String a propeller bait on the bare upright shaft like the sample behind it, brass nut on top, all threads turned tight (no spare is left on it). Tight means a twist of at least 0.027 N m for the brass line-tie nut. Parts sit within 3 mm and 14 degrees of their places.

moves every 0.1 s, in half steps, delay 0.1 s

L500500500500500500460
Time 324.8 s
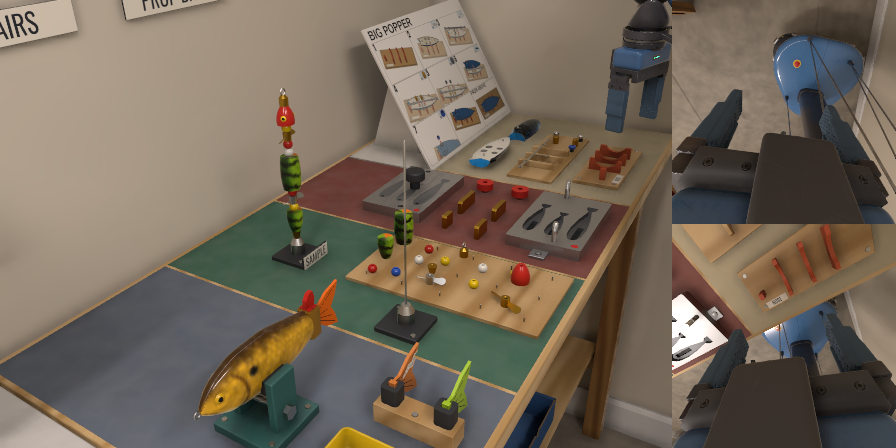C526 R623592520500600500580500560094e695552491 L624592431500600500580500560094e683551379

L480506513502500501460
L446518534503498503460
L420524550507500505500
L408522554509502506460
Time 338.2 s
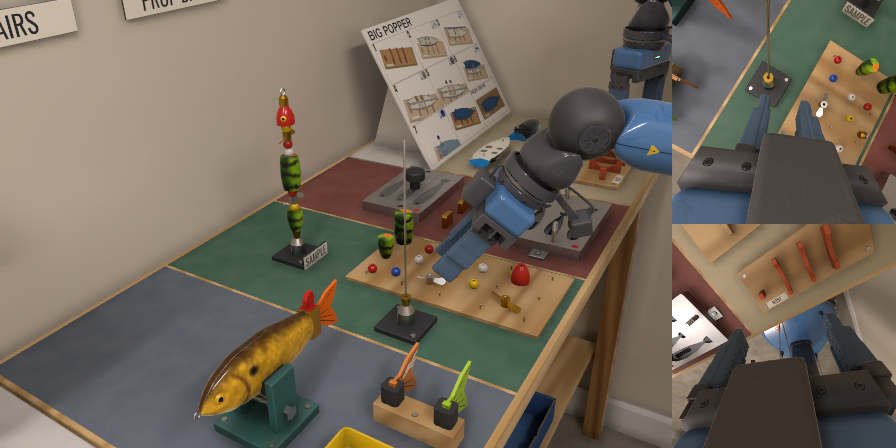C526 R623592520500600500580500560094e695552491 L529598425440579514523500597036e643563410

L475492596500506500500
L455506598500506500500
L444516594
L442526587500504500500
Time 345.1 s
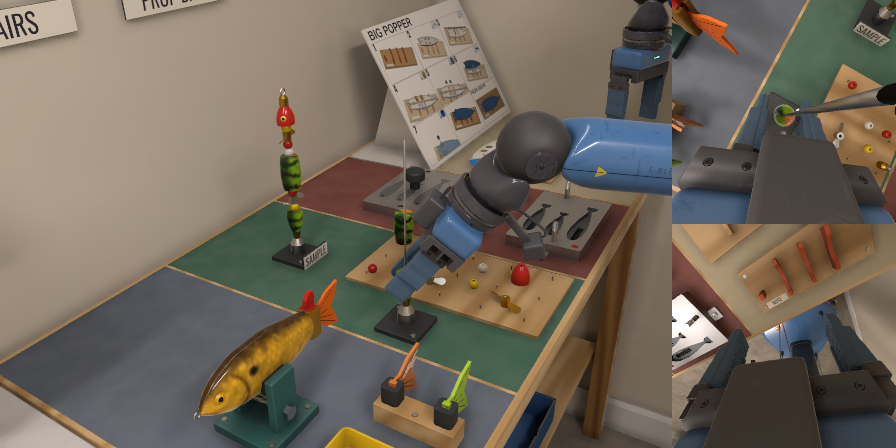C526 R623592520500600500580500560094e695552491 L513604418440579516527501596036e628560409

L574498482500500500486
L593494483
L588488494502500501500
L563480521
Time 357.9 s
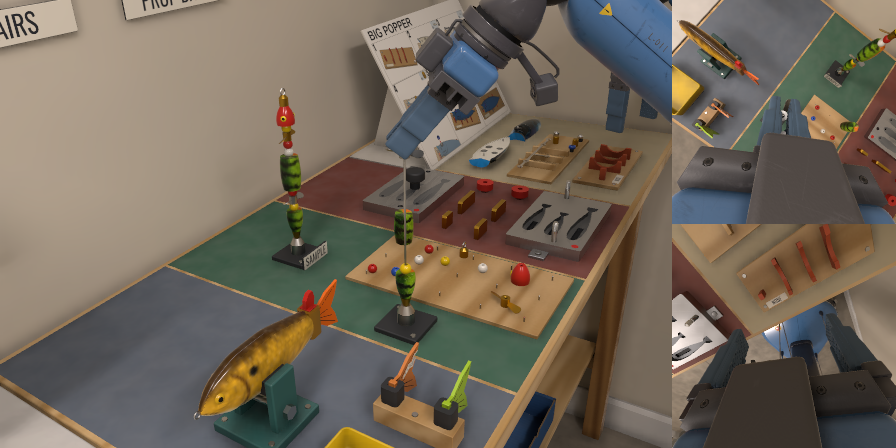C526 R623592520500600500580500560094e695552491 L513561418438578507511500599010e618557410

L500582500
L498586499
L498586499
L500586500
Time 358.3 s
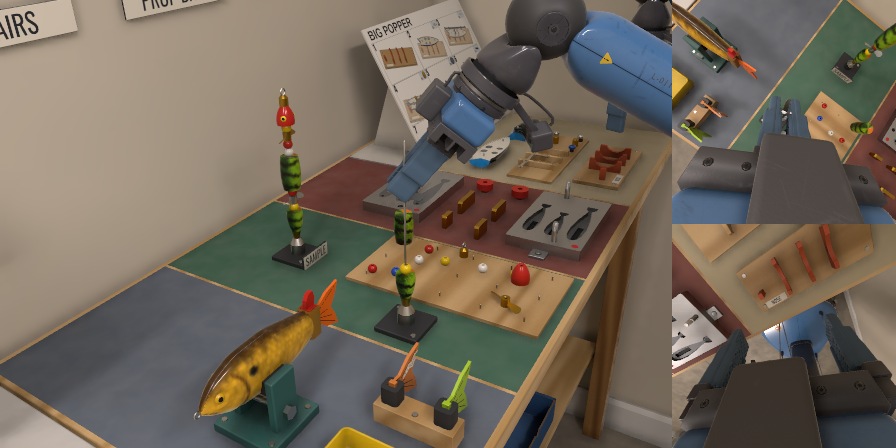C526 R623592520500600500580500560094e695552491 L513576418438578507511500599010e624559410

L500588500
L500586500
L500576500
L500562500
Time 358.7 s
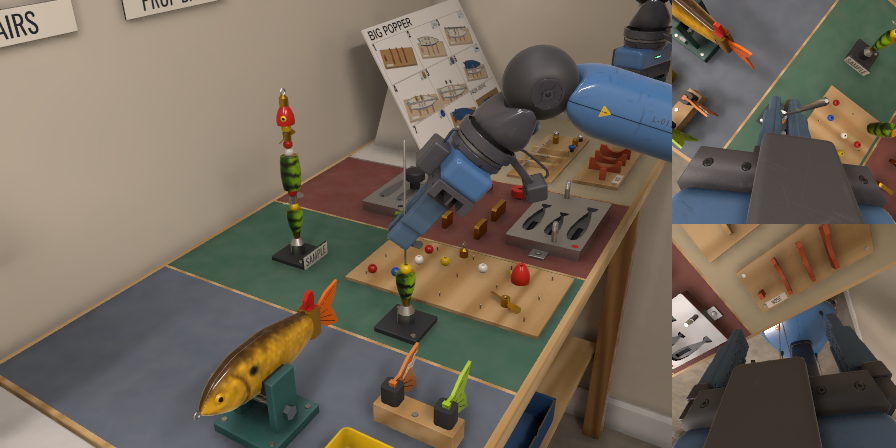C526 R623592520500600500580500560094e695552491 L513591418438578507511500599010e628560410

L500542500
L500522500
L500508500
L500500500500500496514
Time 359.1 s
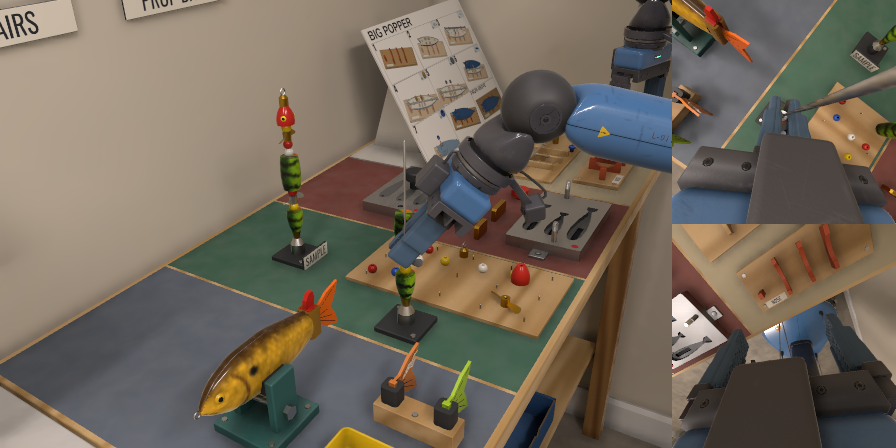C526 R623592520500600500580500560094e695552491 L513594418437578507511500599010e628561410

hold
L500498500
hold
hold
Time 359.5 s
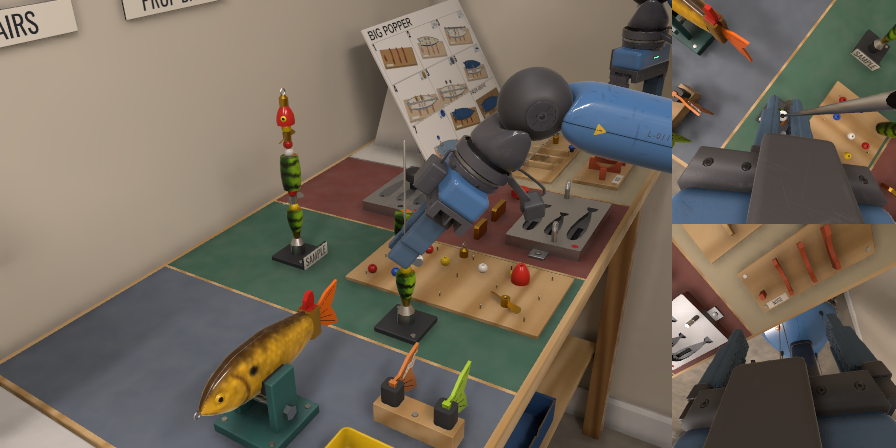C526 R623592520500600500580500560094e694552491 L513594418439579507511500599024e628560410

hold
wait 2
L530484499
L557470503500502500497
L556474526500504500500
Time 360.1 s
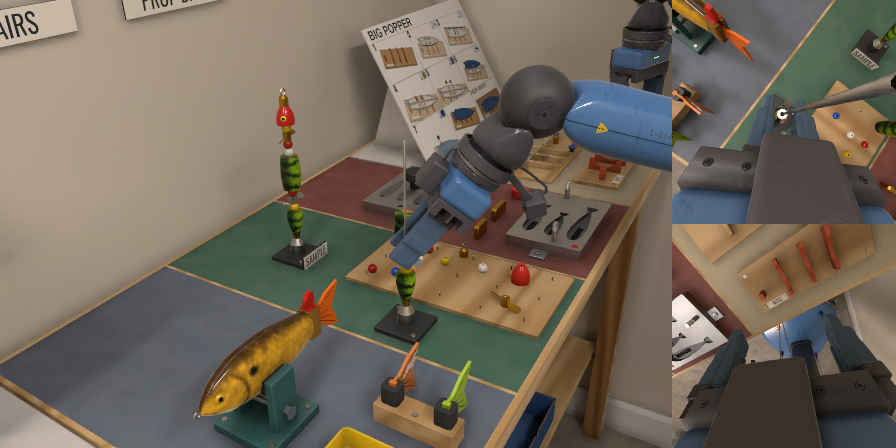C526 R622592520500600500580500560094e695552491 L517592418439579507511500599024e633562410

L540484552500506500500
L520496581500510500500
L507510602500512500500
L502520610500514500500
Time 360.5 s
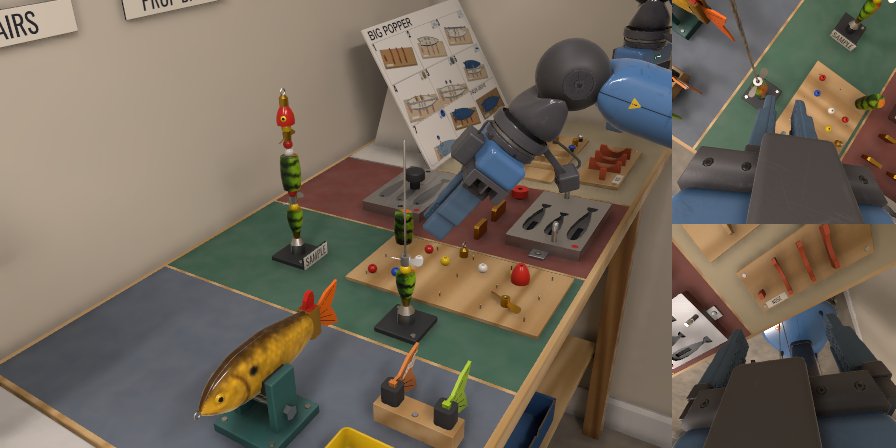C526 R623592520500600500580500560094e695552491 L525589431439579510517500599021e636562412

L500528608500514500500
L503540600502512501500
L506552588502510501500
L505570562500508500500
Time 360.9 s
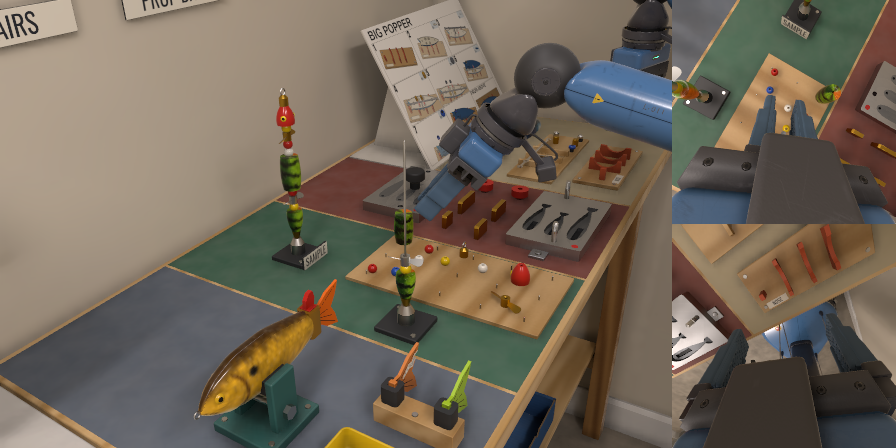C526 R622592520500600500580500560094e694552491 L525597454440579516526500597021e633561416

L502582537500506500500
L502574518
L500554504
L501528498
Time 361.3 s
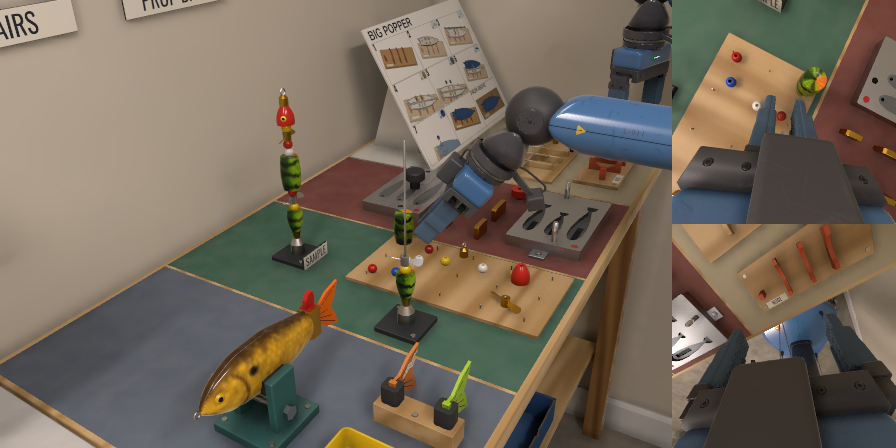C526 R623592520500600500580500560094e695552490 L526613462441579518529501596021e632561417

L503508499
hold
hold
L500502500500500500487
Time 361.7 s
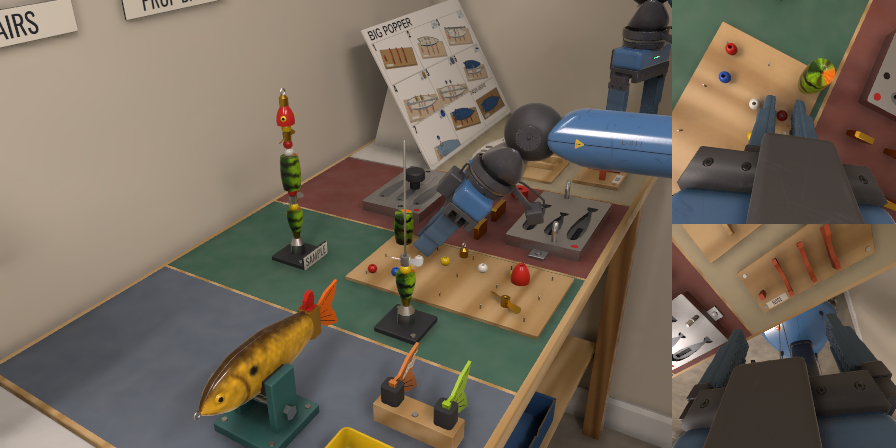C526 R623592520500600500580500560094e695552491 L526615462441579518529500596021e632561417

L498504499
hold
hold
hold
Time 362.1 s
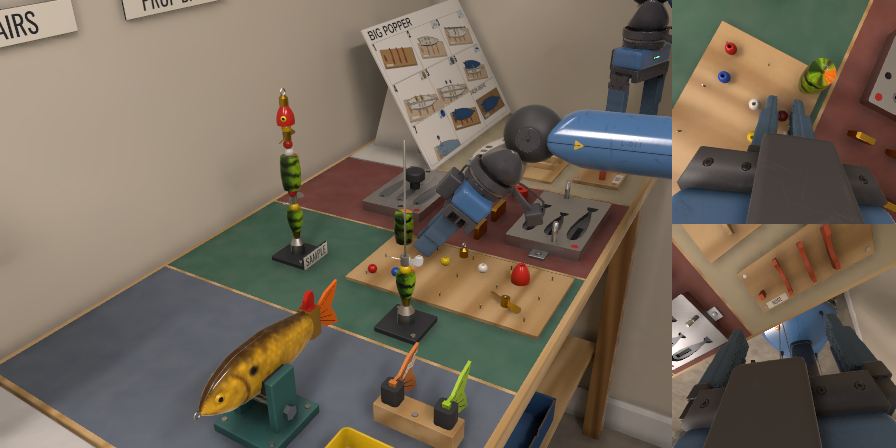C526 R623592520500600500580500560094e695552491 L526616462441579518529500596012e632561417

hold
hold
L501462498
L500424496
L498404488
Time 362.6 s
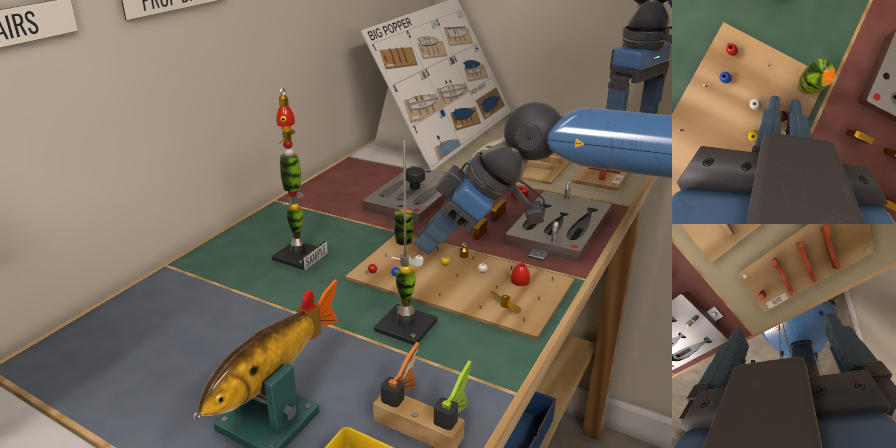C526 R623592520500600500580500560094e695552491 L526610461441579518529500596012e633561417

L496396483
L494394478
L490396470
L489398463500498500500
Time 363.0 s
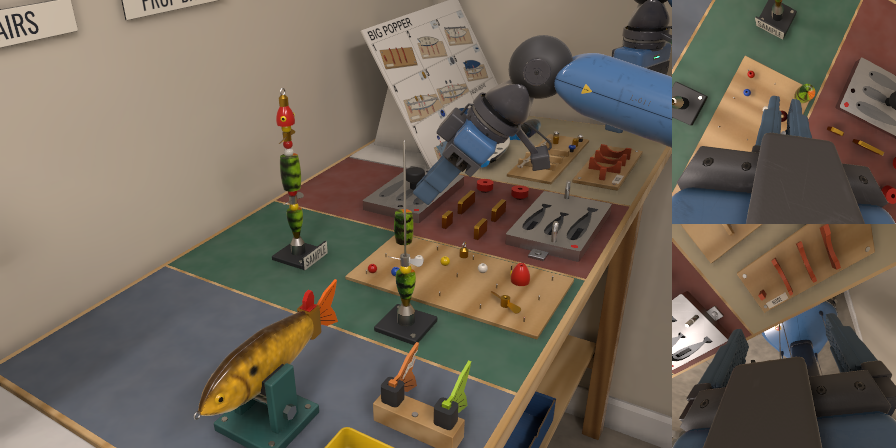C526 R623592520500600500580500560094e695552491 L525590458441579518529500596012e631561417

L485400456
L484406448
L482412441500498500500
L479422429
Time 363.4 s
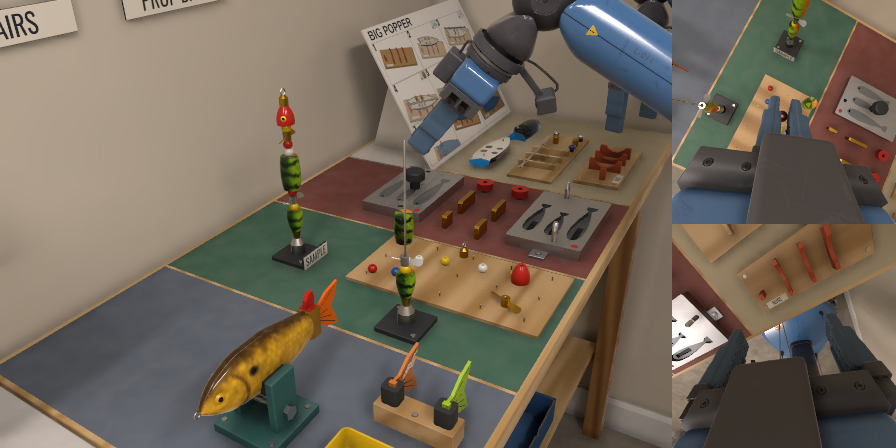C526 R623592520500600500580500560094e695552491 L522566447441579518529500596012e622559416

L476434420
L473452410500498500500
L473472405
L476492420
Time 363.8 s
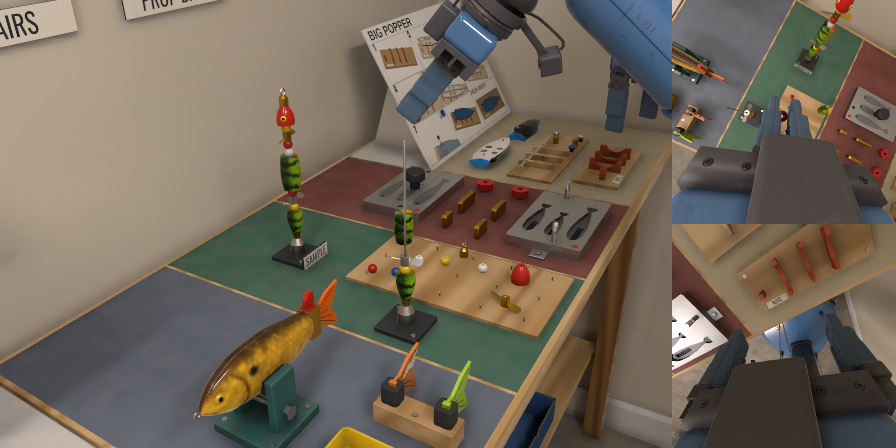C526 R623592520500600500580500560094e695552491 L516553429440578517527500596012e613556412

L482504441
L491506468498498499500
hold
hold
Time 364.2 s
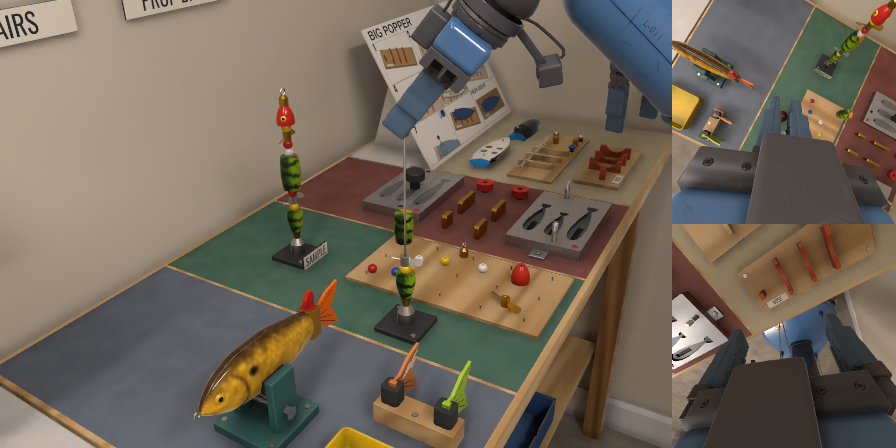C526 R623592520500600500580500560094e695552491 L513554418441579517527500596012e612555409

hold
hold
L500504500
L500508500
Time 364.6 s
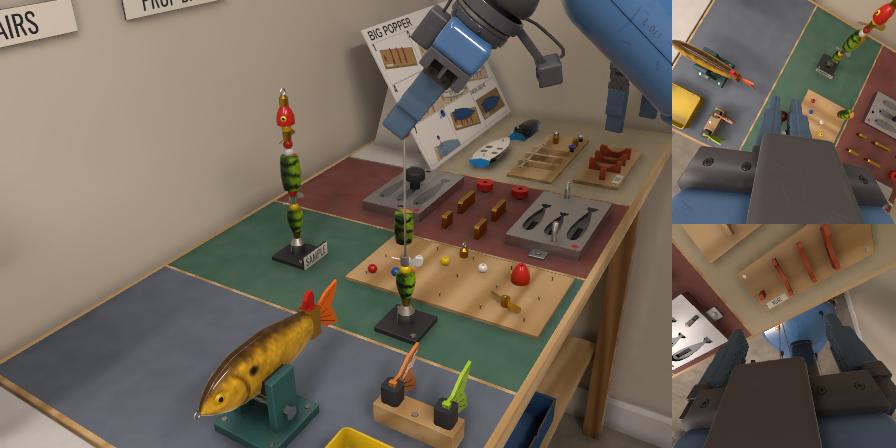C526 R623592520500600500580500560094e695552491 L513554418441579516527500596012e612555409

L502510501
hold
hold
hold
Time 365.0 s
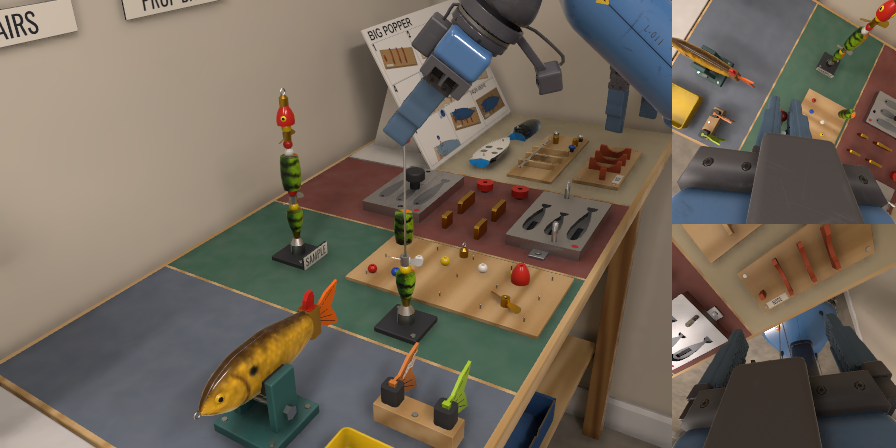C526 R623592520500600500580500560094e695552491 L513556418441579516527500596012e613556409

hold
L500532500
L500568500
L500590500
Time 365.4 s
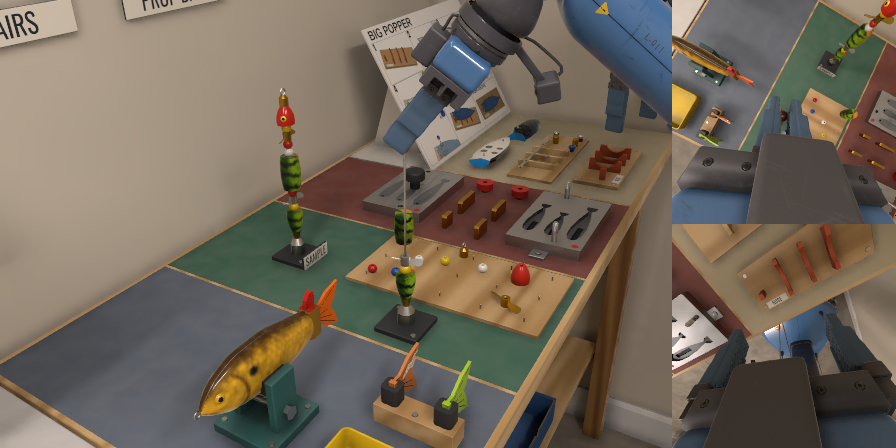C526 R623592520500600500580500560094e695552491 L513561418441579516527500596012e614556409

L500594500
L500596500
L501592498
L501574498
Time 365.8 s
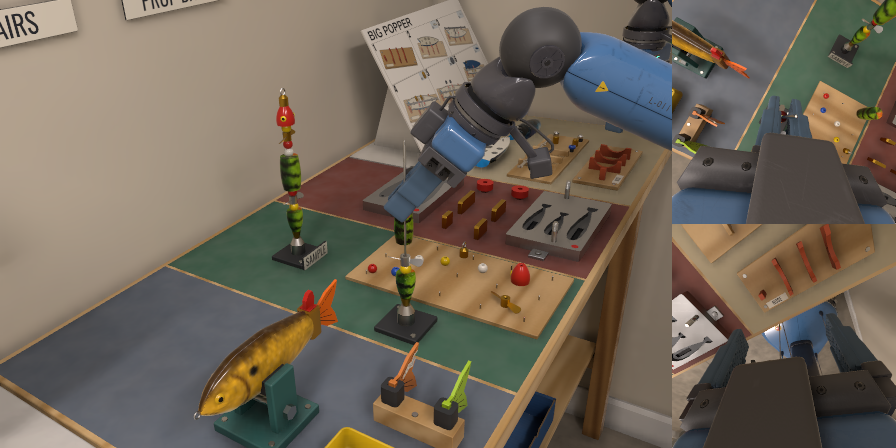C526 R623592520500600500580500560094e695552491 L513584418441579516527500596012e624560409

L501552498500500500510
L502528501
hold
hold
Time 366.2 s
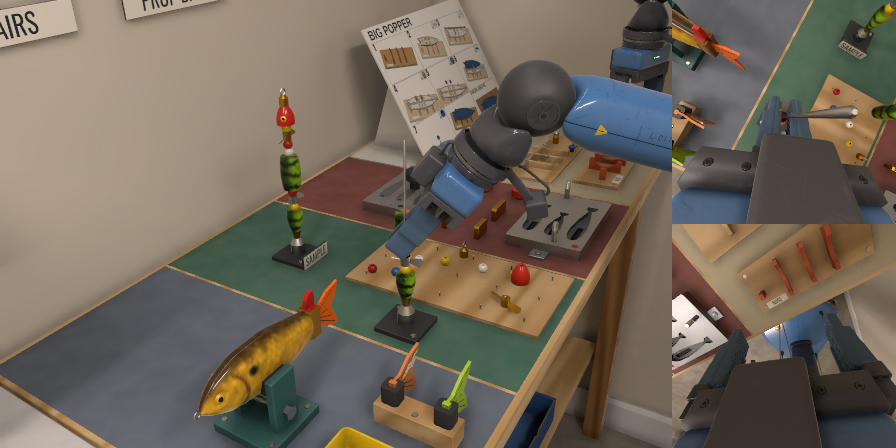C526 R623592520500600500580500560094e695552491 L513591418441579516527500596012e626560409

hold
hold
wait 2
L527484496500500500520
L552472493
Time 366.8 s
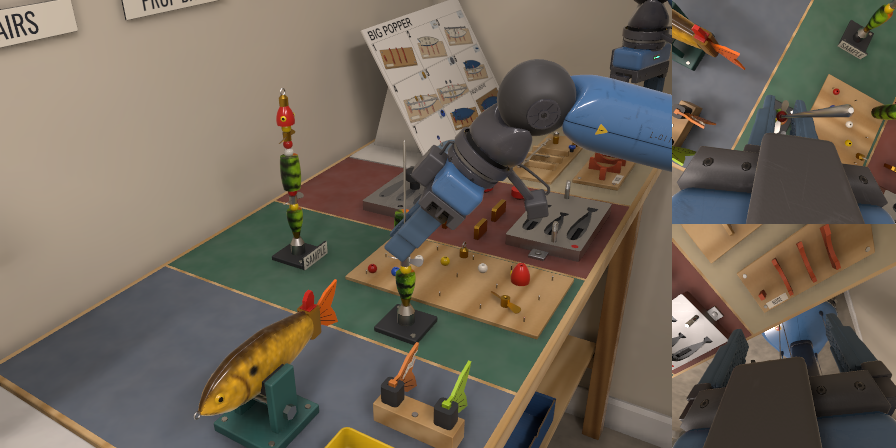C526 R623592520500600500580500560094e695552491 L513591418441579516527500596022e628560409

L556474509
L546482535
L533494564
L517504588
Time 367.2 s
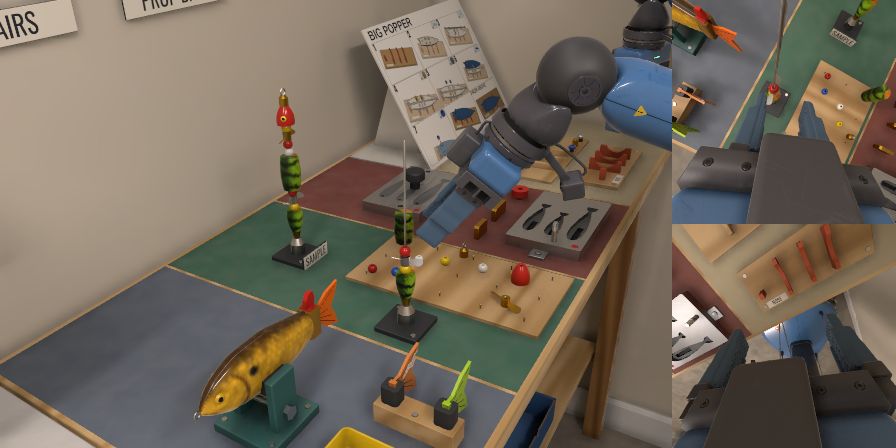C526 R623592520500600500580500560094e695552491 L524586421441579516527500596042e635562409

L504510598500502500500
L495512599
L487514598
L481516598
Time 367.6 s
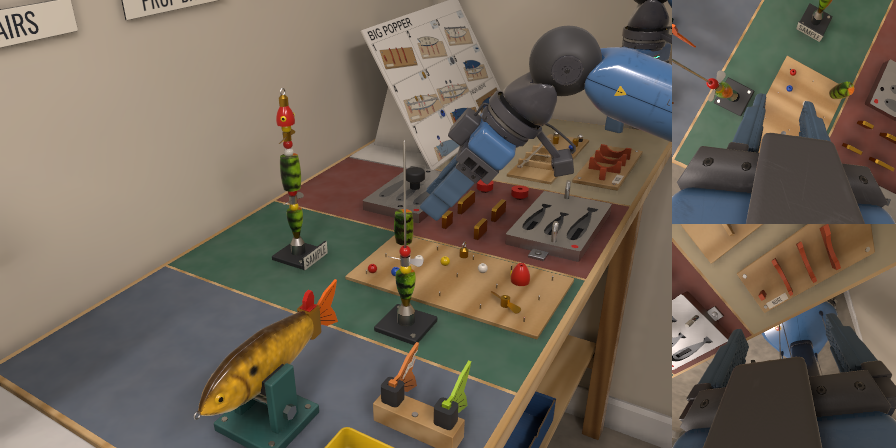C526 R623592520500600500580500560094e694552491 L525588444441579516527501596042e633561414

L476520594
L471522590502502501500
L473530580
L478542562
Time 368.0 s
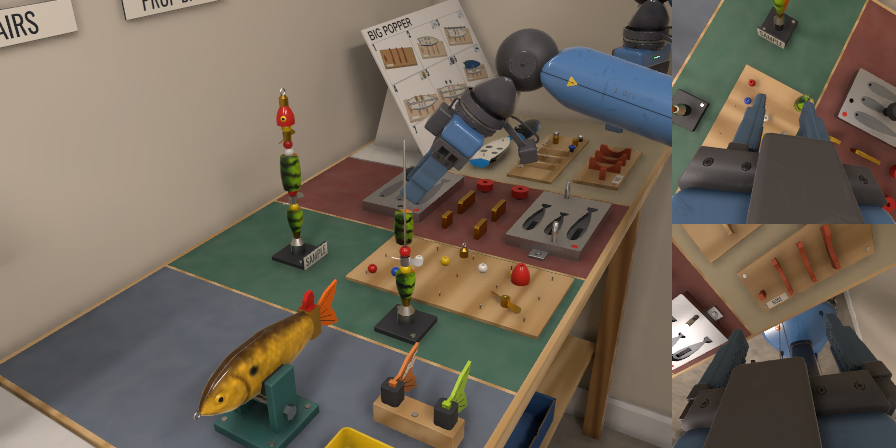C526 R623592520500600500580500560094e695552490 L520592462441579517528500596042e627560419

L488558536
L495568513
L500562500
L501544498
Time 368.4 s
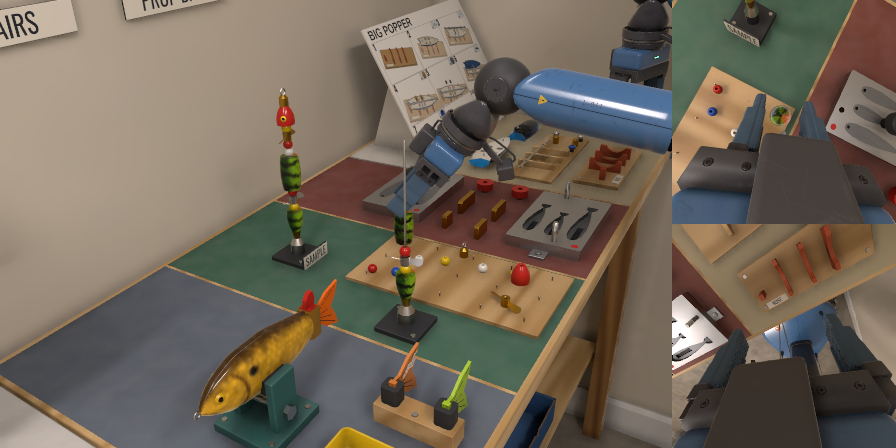C526 R623592520500600500580500560094e695552491 L517606472441579517528500596042e622558423

L501524498
hold
hold
hold
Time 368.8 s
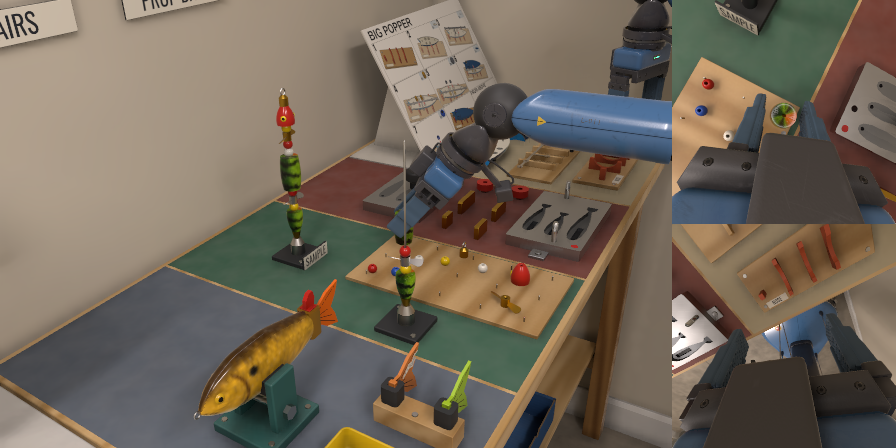C526 R623592520500600500580500560094e695552490 L517611471441579517528500596042e622558423

hold
L501500498500500500479
L500502500
L500502500
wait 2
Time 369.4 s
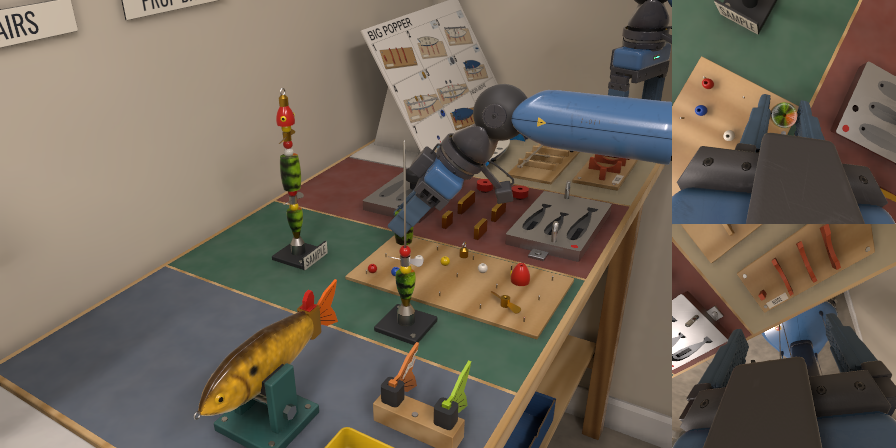C526 R623592520500600500580500560094e695552491 L517611471441579517528500596028e622558423

hold
hold
L500480500
L499462497499498497500
L496456488497492486500
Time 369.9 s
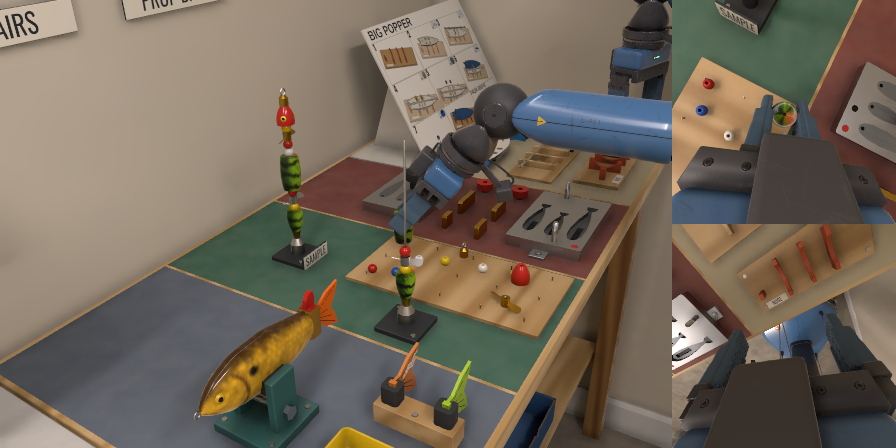C526 R623592520500600500580500560094e695552491 L517609471441579517528500596027e622558423

L491458473494486476500
L491448451494484476500
L494436433497486481500
L499428422499494497500
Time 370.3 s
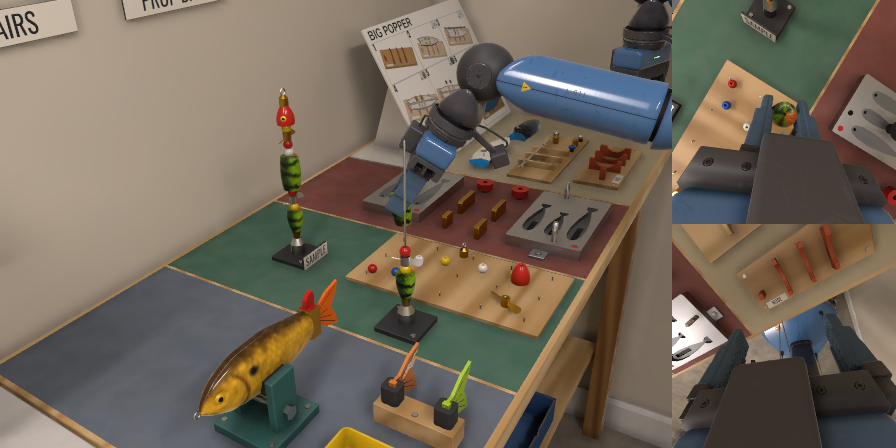C526 R623592520500600500580500560094e695552491 L516598463452587509518500598027e615555424

L500424418502502516500
L503424422504510527500
L503422428506514533500
L498416435508516533500
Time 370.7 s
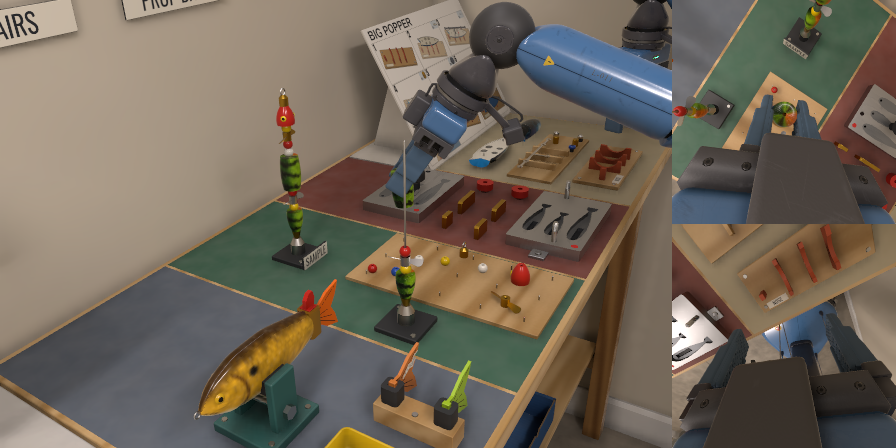C526 R623592520500600500580500560094e695552491 L515581446442580513522500598027e624559416

L492410439508516533500
L489408442507514531500
L488404444507512526500
L488406444505510515500
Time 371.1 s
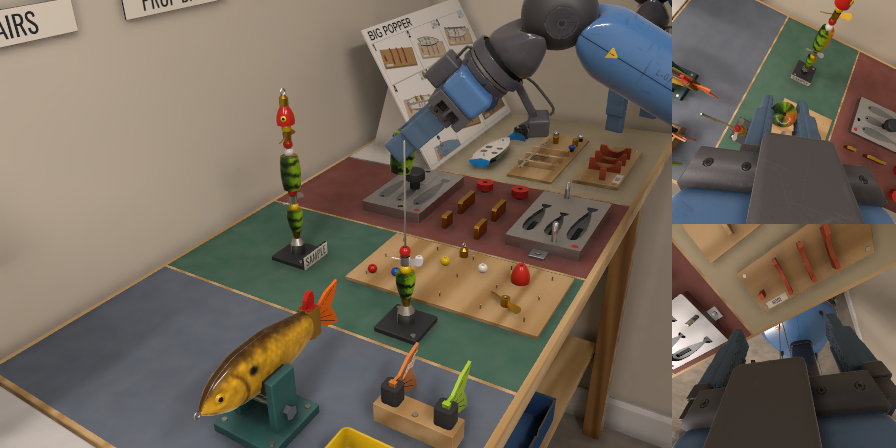C526 R623592520500600500580500560094e695552491 L514564435428565524532500595027e628560412

L488414444
L493446452496496488500
L498482461491490473500
L505508472488486465500
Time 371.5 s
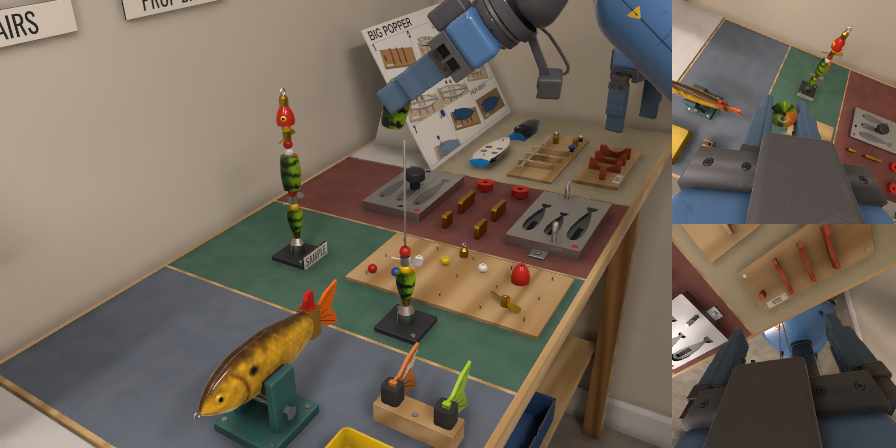C526 R623592520500600500580500560094e695552491 L512547423427563527535500594027e619558408

L507520481489486468500
L506514491495492481500
hold
hold
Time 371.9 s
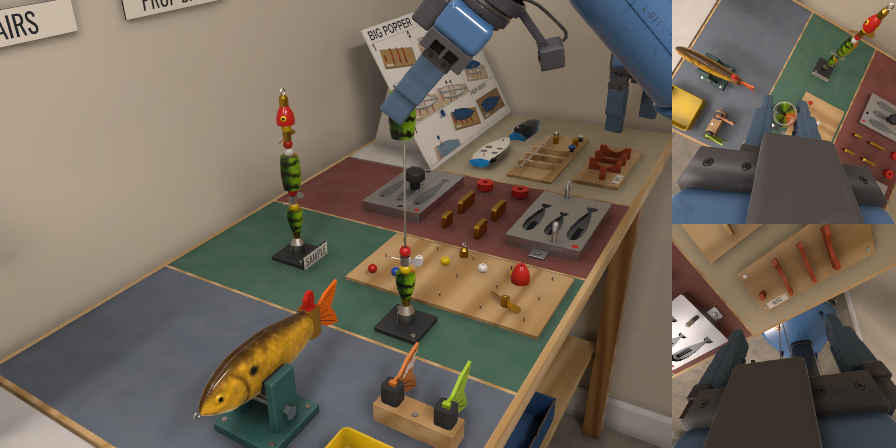C526 R622592520500600500580500560094e695552491 L513549418440578517527500596027e610554409

L501500498
hold
L500508500
L500512500
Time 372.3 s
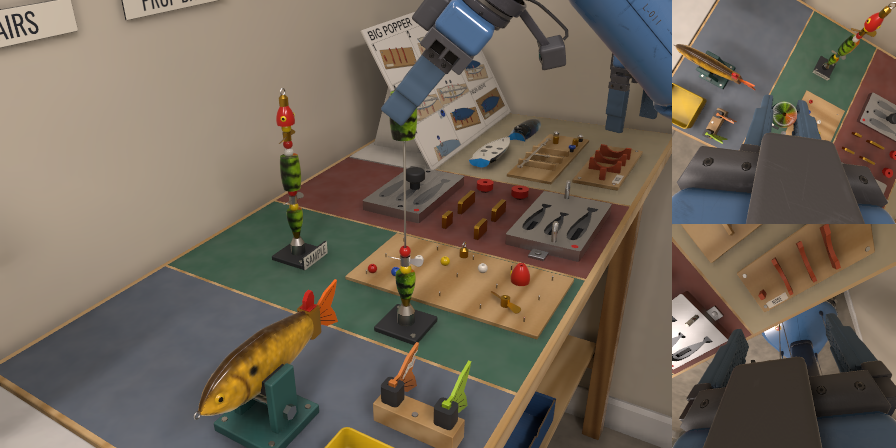C526 R623592520500600500580500560094e695552490 L513549418440579517527500596027e610554409

L500508500
hold
hold
L500530500
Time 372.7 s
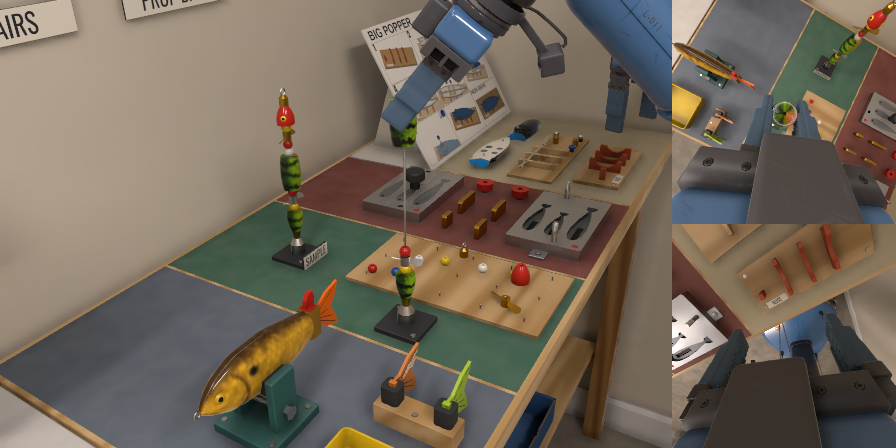C526 R623592520500600500580500560094e695552491 L513551418440579517527500596027e611554409

L500562500
L500582500
L500588500
L500590500
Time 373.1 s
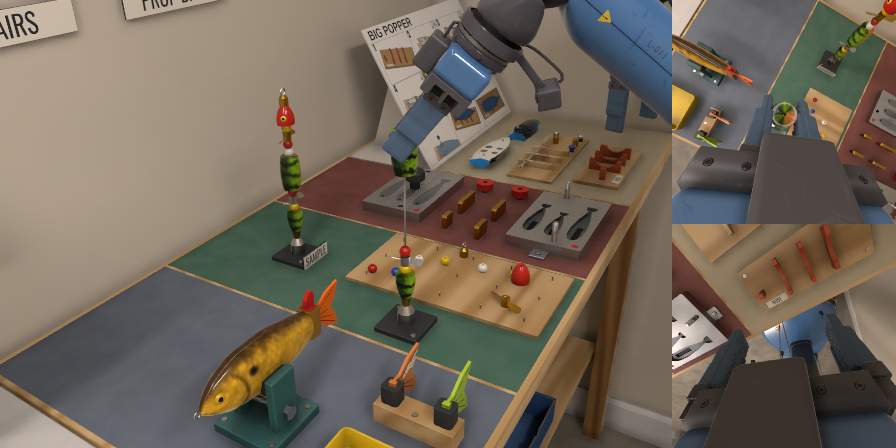C526 R623592520500600500580500560094e695552491 L513565418441579517527500596027e619558409

L500586500
L500568500
L500546500500500500515
L500522500
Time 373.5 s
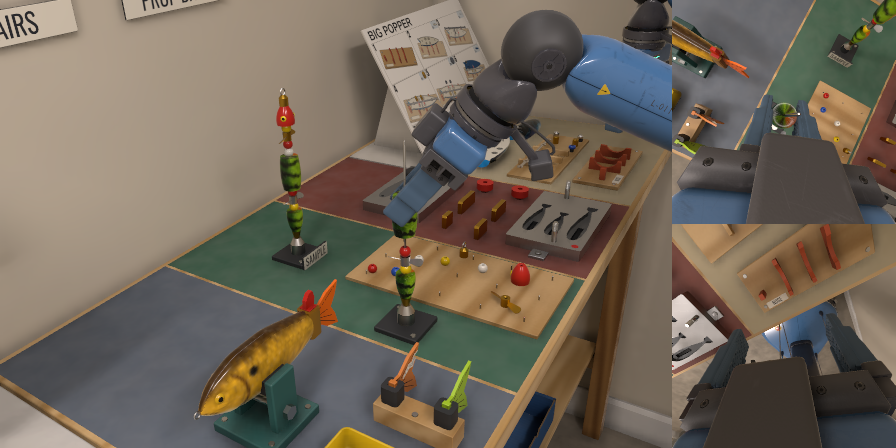C526 R623592520500600500580500560094e695552491 L513582418441579517527500596027e624560409

hold
hold
hold
hold
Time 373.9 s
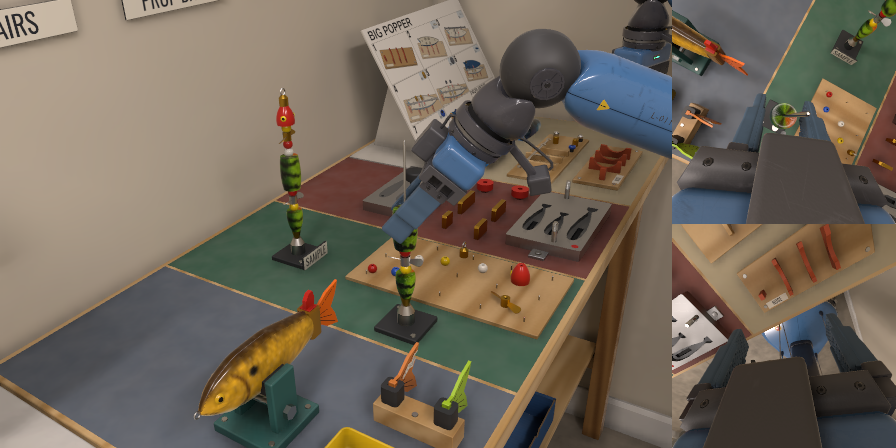C526 R623592520500600500580500560094e695552491 L513583418441579517527500596042e624560409

hold
hold
L536500491
L574500482500500500480
L592500485
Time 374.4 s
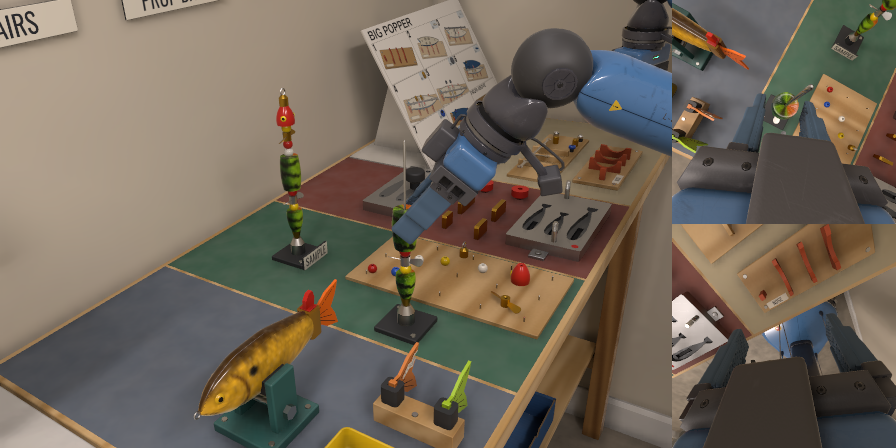C526 R622592520500600500580500560094e695552491 L518584417441579517527500596042e627560409

L591500499
L571508528
L544516556
L525532579
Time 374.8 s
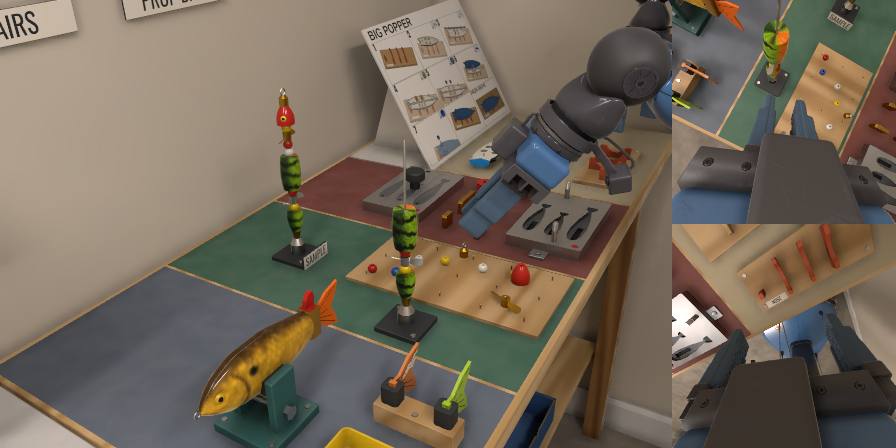C526 R623592520500600500580500560094e695552490 L536585421440579517527500596022e647563409

L519548589500502500500
L520562585
L522570575
L520580559
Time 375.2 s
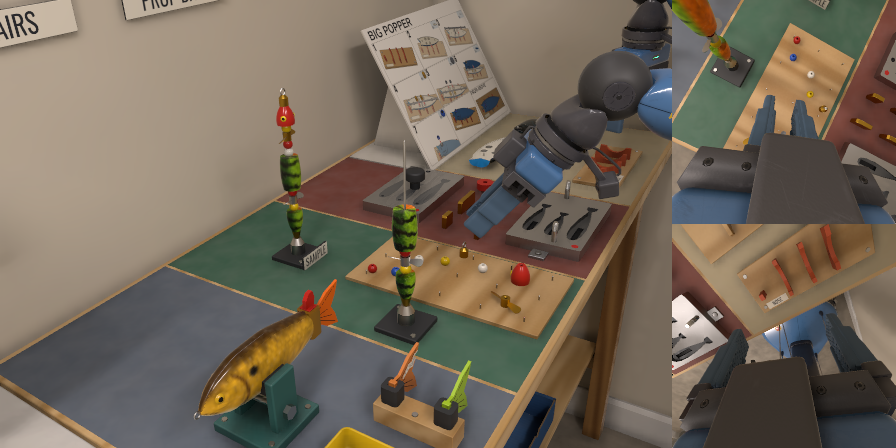C526 R622592520500600500580500560094e694552491 L540598440441579517527500596022e652563408

L517586545500502500500
L509576525
L505556510
L500528504
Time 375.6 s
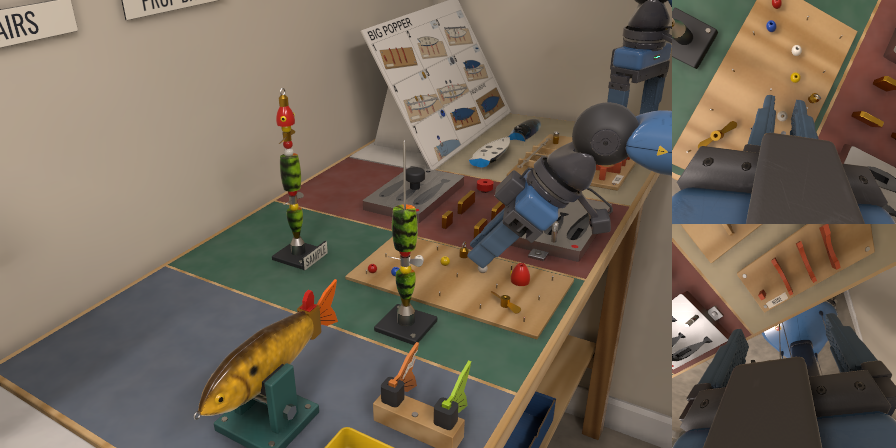C526 R623592520500600500580500560094e695552490 L543613446441579517528500596022e652563408

hold
hold
L501498498
hold
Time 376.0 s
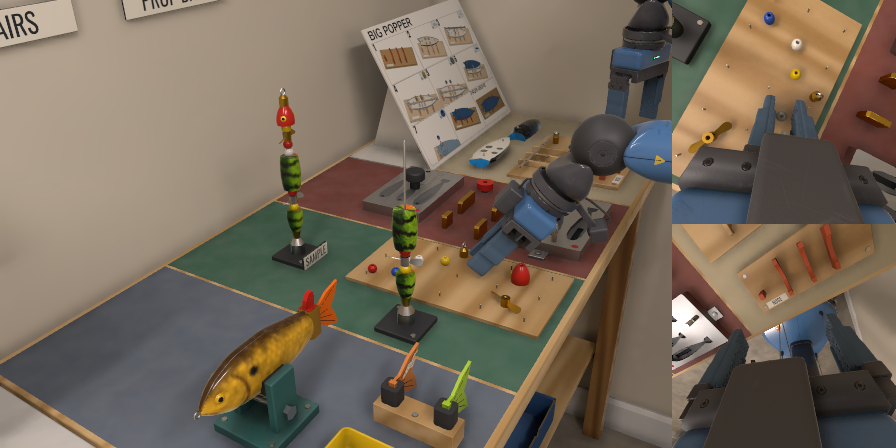C526 R623592520500600500580500560094e695552491 L543615446441579517528500596022e652563408

hold
L500502500500500500486
L500504500
hold
hold
